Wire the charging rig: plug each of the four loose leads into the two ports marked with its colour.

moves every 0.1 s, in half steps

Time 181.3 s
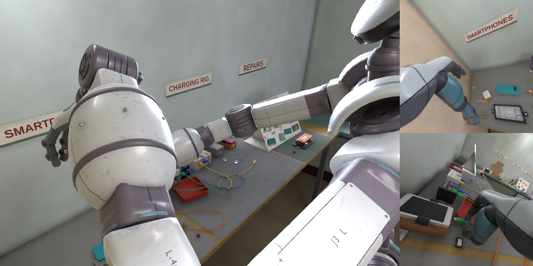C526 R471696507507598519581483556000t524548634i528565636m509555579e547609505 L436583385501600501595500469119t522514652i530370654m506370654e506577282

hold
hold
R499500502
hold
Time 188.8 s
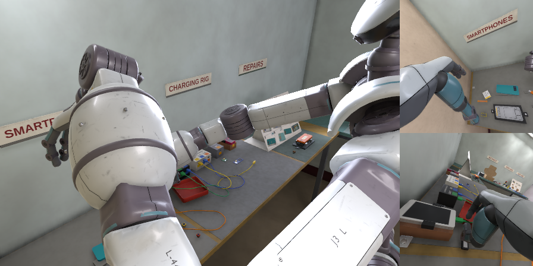C526 R469695509511595528583476550004t524540633i527576636m509554593e541606495 L436583385501600501595500469119t522514652i530370654m506370654e506577282

R509474499e503470531
R517450505499496502500e507446563
R528438511496488499500e514432583
R539426526497476497500e527422604
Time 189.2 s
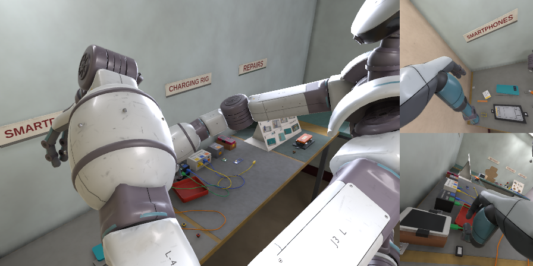C526 R472687510509596528581476553004t524540633i527576636m509554593e542597507 L436583385501600501595500469119t522514652i530370654m506370654e506577282

R544428535497466497500e539426606
R545438544499462497500e544424600
R539442548497460497500e537410584
R537448552498460495500e540410577
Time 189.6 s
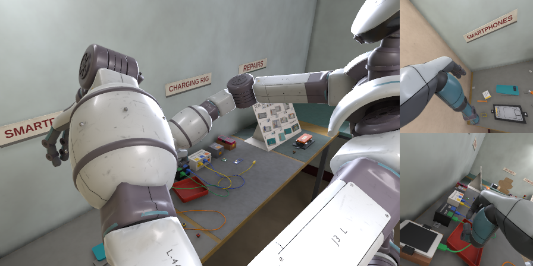C526 R479675517504596529567476570004t524540633i527576636m509554593e550581526 L437583386501600501595500469119t522514652i530370654m506370654e506576281

R540448557498460495500e551422577
R541452564500460496500e562432577
R538448571499460497500e569430575
R540452572499460497500e578438574
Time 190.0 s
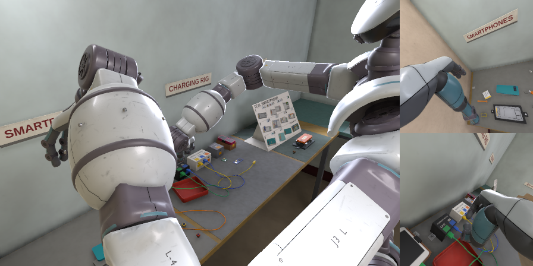C526 R488664530498596529541475588004t524540633i527576636m509554593e562565542 L436583385501600501595500469119t522514652i530370654m506370654e506576281

R542454573500460496500e591452575
R539454574500460496500e597454571
R538454578499460497500e601448564
R538458578499460497500e605446559
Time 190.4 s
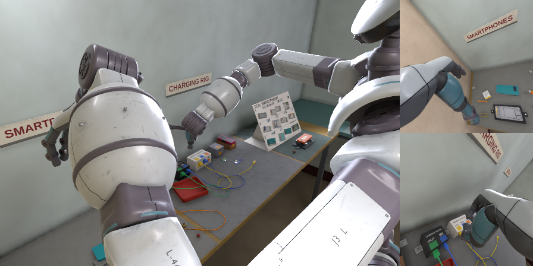C526 R494655544493596527517474595004t524540633i527576636m509554593e580555556 L436583385501600501595500469119t522514652i530370654m506370654e506576281

R538460578501460498500
R537460579501460498500e623472554
R536462577501460498500e634494552
R535464574501460498500e641508546
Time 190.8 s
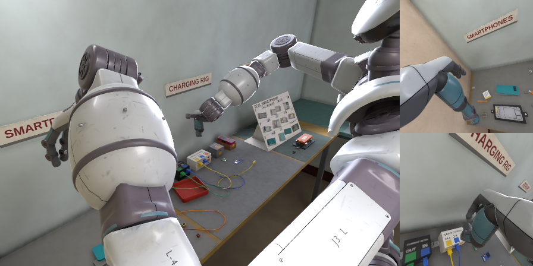C526 R502647559488596524489474596004t524541633i527576636m509554593e604549567 L436583385501600501595500469119t522514652i530370654m506370654e506576281

R534468572500460500500e635504535
R528468569500458500500e630502526
R526472564500458500500e626514518
R524476559500460500500e618518513
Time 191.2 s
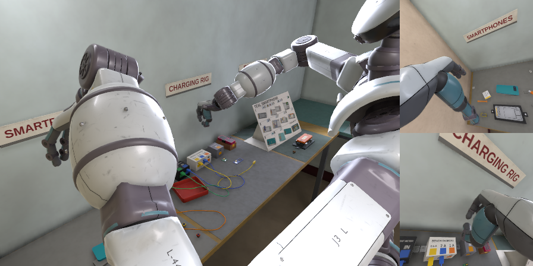C526 R508641574483597520458475587004t524541633i527576636m509554593e630550573 L437583385501600501595500469119t522514652i530370654m506370654e506576281

R523476556502460501500
R519480549502458501500
R517484543502460501500
R512486535500464500500
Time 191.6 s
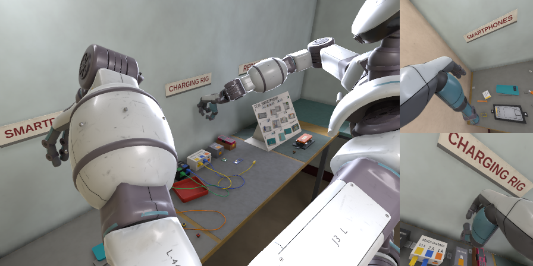C526 R512636584479596516435474572004t524541633i527576636m509554593e649552574 L437583386501600501595500469119t522514652i530370654m506370654e506576281

R509492527500470500500
R504494517500478500500
R503496510500486500500
R502498505
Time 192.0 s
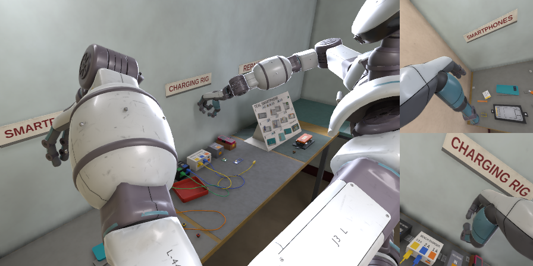C526 R514635588477597513424474560004t524541633i527576636m509554593e655552573 L437583385501600501595500469119t522514652i530370654m506370654e506576282

hold
hold
hold
B500499499
B500496497
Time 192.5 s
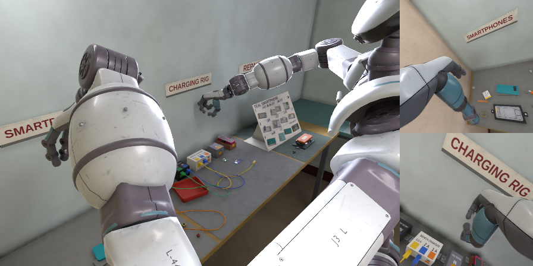C526 R514635588477597513424474559004t524541633i527576636m509554593e656552573 L436583386501600501595500469119t522514652i530370654m506370654e506576282

B499492494
B499487490
B499483487
B499479483
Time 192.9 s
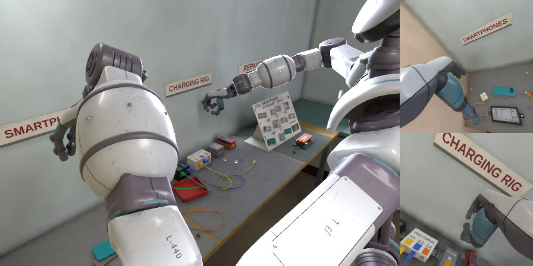C526 R521635594478597514425474561004t524541633i527576636m509554593e662552576 L438583394501600501594500467119t522514652i530370654m506370654e505576288

B499475481
B498471478
B498469476
B497466473
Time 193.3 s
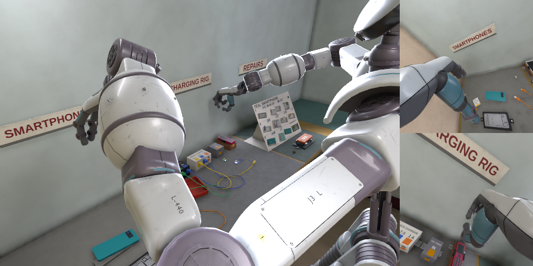C526 R535635608478597515428474565004t524541633i527576636m509554593e678552583 L443583411501600501593500462119t522514652i530370654m506370654e504576305

R502500501 B497464471
B497462470
B497460469
B497459468
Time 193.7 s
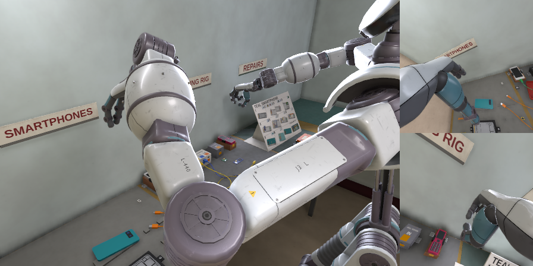C526 R560635627479596516434474570004t524541633i527576636m509554593e701552591 L452583438501600501589500455119t522514652i530370654m506370654e504576328

B497459467
B497459467
B497460468
B497461469
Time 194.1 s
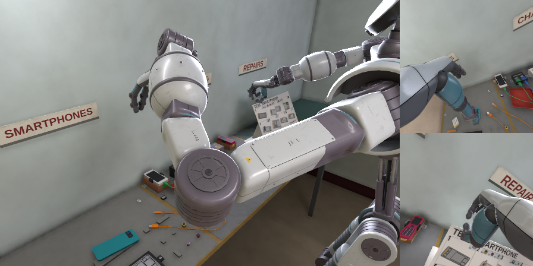C526 R593635648481597518442474577004t524541633i527576636m509554593e727552597 L466583472501600501584500446119t522514652i530370654m506370654e507576353

B497462470
B497464472
B498466474
B498469476
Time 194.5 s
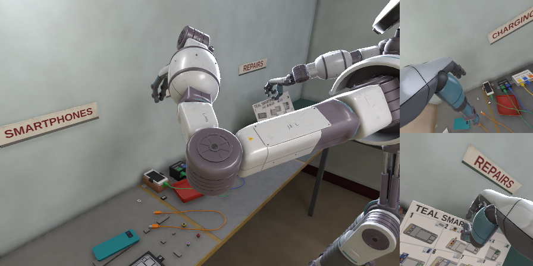C526 R621635662482597520448474581004t524541633i527576636m509554593e750552600 L480583496501600500580500439119t522514652i530370654m506370654e511576375

B498472478
B498476481
B499480484
B499484487
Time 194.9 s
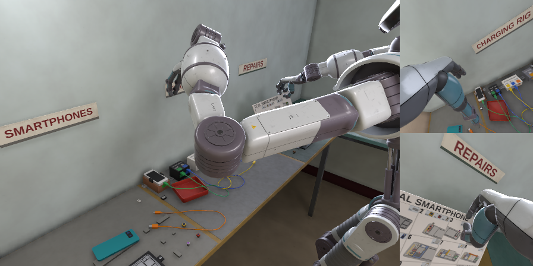C526 R641635670484596520453474584004t524541633i527576636m509554593e766552601 L491583513501600500576500435119t522514652i530370654m506370654e515576390

B500488490
B500492494
hold
hold
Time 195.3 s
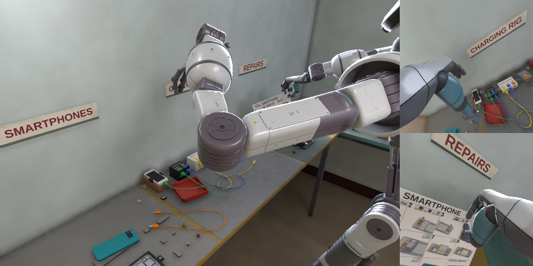C526 R648635673484596521454474585004t524541633i527576636m509554593e771552602 L495583519501600500575500434119t522514652i530370654m506370654e516576396

hold
hold
hold
hold
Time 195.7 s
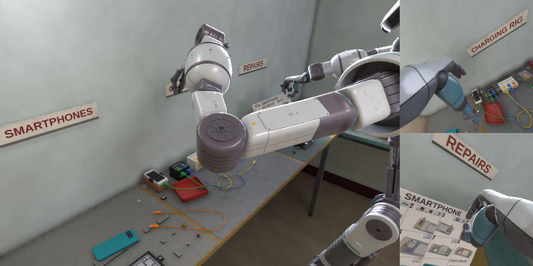C526 R647635672484597521454474585004t524541633i527576636m509554593e771552602 L494583518501600501575500434119t522514652i530370654m506370654e516576395

hold
Li499500500m500508500
Li496500500m500532494
Li494500499m501561471
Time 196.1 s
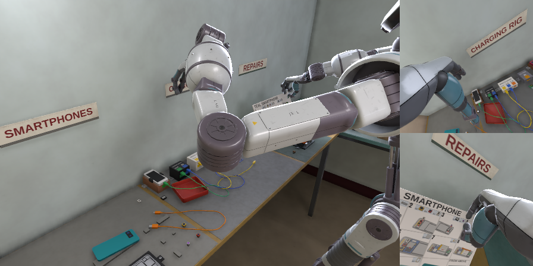C526 R647635673484597521454474585004t524541633i527576636m509554593e771552602 L495583518501600501575500434116t522514652i528371654m506384653e516576395

Li494500499m502561446
Li496500499m502536454
hold
Lm501503491
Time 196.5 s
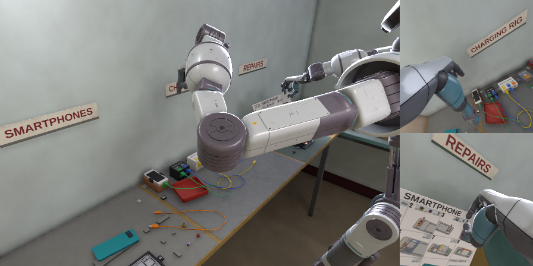C526 R647635673484597521454474585004t524541633i527576636m509554593e771552602 L495583518501600501575500434085t522514652i522371653m508444601e516576395

Lm501501493
hold
hold
L507508505t500497501i499511502
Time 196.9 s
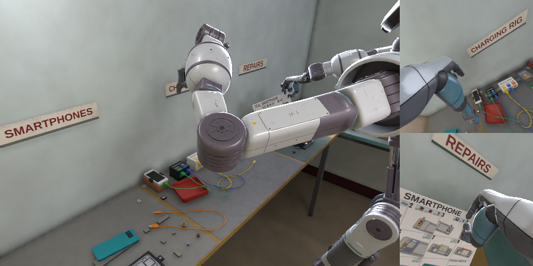C526 R647635673484597521454474585004t524541633i527576636m509554593e771552602 L495583518501600501575500434085t522514652i522371652m509446593e516576395

L514518508t500494501i500514502
L527536517500498500500t500491501i500514501
L540552525500496500500t500490500i500511500
L553570534500496500500t500490500i500511500
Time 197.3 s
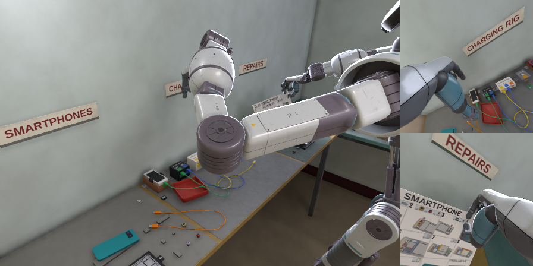C526 R647635672484597521454474585004t524541633i527576636m509554593e771552602 L500589521501600501576500435066t522504653i522389654m509446593e516579397

L562580538500494500500t500490500i500511495
L567586542500494500500t500490500i501510489
L567586542t500490500i502509485
L565586541500496500500t500490495i502508487
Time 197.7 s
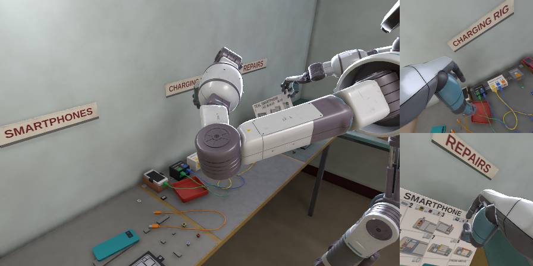C526 R647635673484597521454474585004t524541633i527576636m509554593e771552602 L512606530501600501578500437046t522491653i523404643m509446593e516588404

L566586539502494501500t501489487i502509492e504548543
L567584542502494501500t502489482i501503497e507550546
L567584542500496500500t501491485i500503499
L567584542500496500500t501492493i501503500
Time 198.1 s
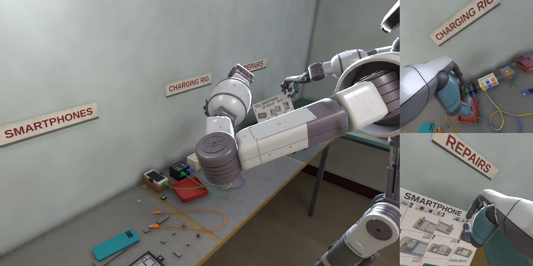C526 R647635673484596521454474585004t524541633i527576636m509554593e771552602 L526623538501600501580500440027t524476635i525411635m509446593e518599413

L566588539500496500500t500500502
L566588539500494500500t500494500i501508497m500500497
L565584541500494500500t500501498i500501500m499500500
L567586542500494500500t500499498e525558555
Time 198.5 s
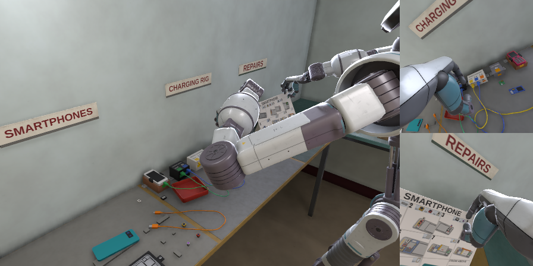C526 R647635673484597521454474585004t524541633i527576636m509554593e771552602 L539641546501600501583500444019t524471634i526418634m509446591e522612424

L565586541t500498499
L565586541501496503500t501494498i501505498m500500499
L566586539502494501500t500499500i499499500m501500500
L568584540502494501500t500500501i499498501e541558553
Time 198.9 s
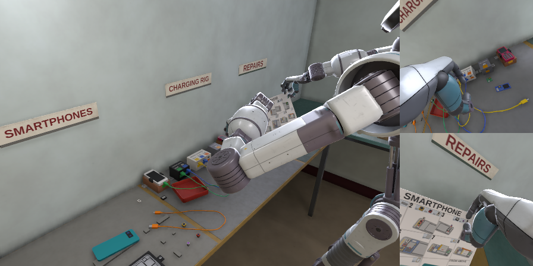C526 R647635673484597521454474585004t524541633i527576636m509554593e771552602 L552658555501600501584500446016t524468632i526418634m508446592e529624435

L565584541500494500500t500501501m500500501e541554553
L567586542500494500500e545554555
L568588540500492500500e550556552
L565584541502492501500e553552551
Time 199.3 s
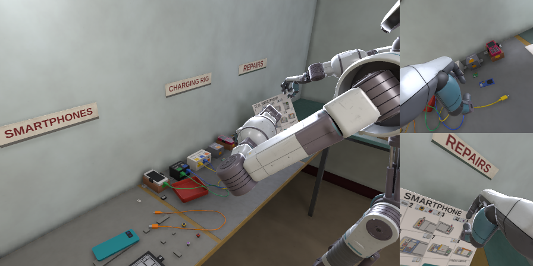C526 R647635673484597521454474585004t524541633i527576636m509554593e771552602 L566676563501600501587500451019t524469634i525414635m508446593e538635446

L563582541502492501500e556550548
L559576536501492503500e554544543
L551564529501492503500e550536537
L535542520502492501500e535526527
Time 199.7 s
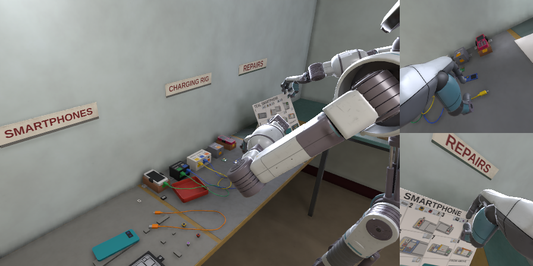C526 R647635673484597521454474585004t524541633i527576636m509554593e771552602 L576690570500600501589501455019t524469634i525414635m508446593e548644455

L521528513e522516515
L509514506
hold
hold
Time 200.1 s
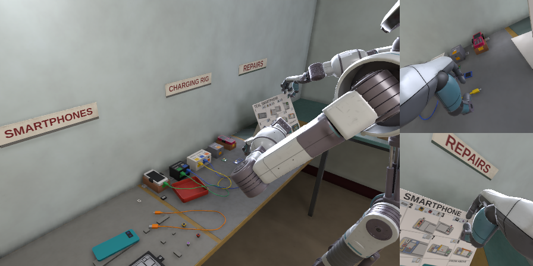C526 R647635673484596521454474585004t524541633i527576636m509554593e771552602 L580694573500600502591501458019t524469634i525414635m508446593e551646457

L500502500500498500500
L500500500
hold
L500502500t500496500i501504500
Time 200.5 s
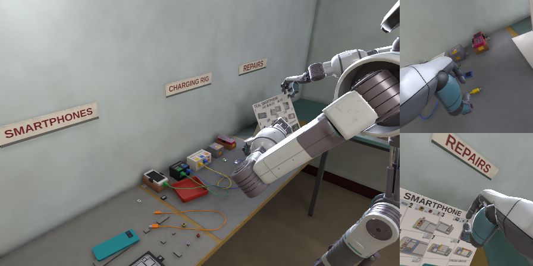C526 R647635673484597521454474585004t524541633i527576636m509554593e771552602 L580695573500600502591501459019t524469634i525414635m508446593e552646457

L500510500500502500500t500495500i501505500
L498522499i501505500
L497536497499504502500i500505500
L499542497t500498500i500503500
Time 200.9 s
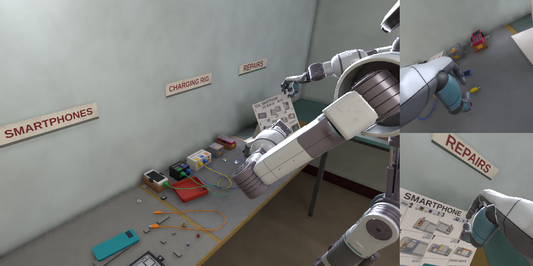C526 R647635673484597521454474585004t524541633i527576636m509554593e771552602 L580699572499600501590501457011t524465634i526421635m508446593e552647456

L501538498500502500500
L500530500t500497500
L500522500t500498498i501504498m500500499e500500500
L500514500t500501500i500501500m501500500
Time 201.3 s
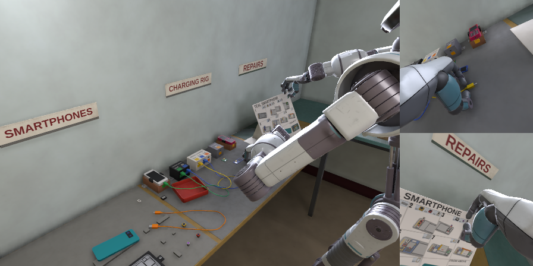C526 R647635673484597521454474585004t524541633i527576636m509554593e771552602 L580705572499600501590501457008t524462634i526422635m508446593e553648455

Lt500501500m501500500
Lt500499501i500498501m500500501
L500504500i500497501m499500500
Li499497501
Lt500498500i500500501
L498504499t500495500i500504501
